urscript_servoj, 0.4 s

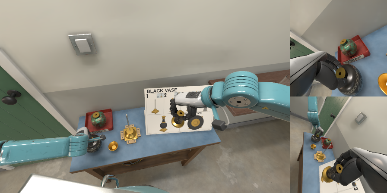R joints 74 47 -81 125 -114 58 -161, 385 -81 1084, 0 0 -100, 50 86 0, 20, tips 15 28 124, 25 63 125, 5 63 126. L joints 24 59 -76 113 2 -79 120, 320 343 838, 1 0 -100, -71 -70 0, 31, tips 15 -24 124, 24 -69 125, 6 -70 125. Torso joints 439. Base. Camera 108 12 1493, 65 10 -76, 15 -99 0
servoj([1.2892, 0.8247, -1.4159, 2.1733, -1.9981, 1.0050, -2.8073]) # right
rq_move(201) # right
set_thumb([0.015, 0.028, 0.124]) # right
set_index([0.025, 0.063, 0.125]) # right
set_middle([0.005, 0.063, 0.126]) # right
servoj([0.4256, 1.0344, -1.3334, 1.9779, 0.0295, -1.3727, 2.0887]) # left
rq_move(172) # left
set_thumb([0.015, -0.024, 0.124]) # left
set_index([0.024, -0.069, 0.125]) # left
set_middle([0.006, -0.070, 0.125]) # left
set_torso([0.439])
set_base([0.000, 0.000, 0.0000])

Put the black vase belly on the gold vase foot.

servoj([1.2880, 0.8257, -1.4163, 2.1739, -1.9991, 1.0040, -2.8075]) # right
rq_move(240) # right
set_thumb([0.018, 0.061, 0.110]) # right
set_index([0.021, 0.044, 0.117]) # right
set_middle([0.005, 0.049, 0.119]) # right
servoj([0.4612, 1.0636, -1.3549, 2.0312, 0.0545, -1.3990, 2.0878]) # left
rq_move(212) # left
set_thumb([0.017, -0.053, 0.115]) # left
set_index([0.022, -0.055, 0.121]) # left
set_middle([0.006, -0.054, 0.119]) # left
set_torso([0.440])
set_base([0.000, 0.000, 0.0001])
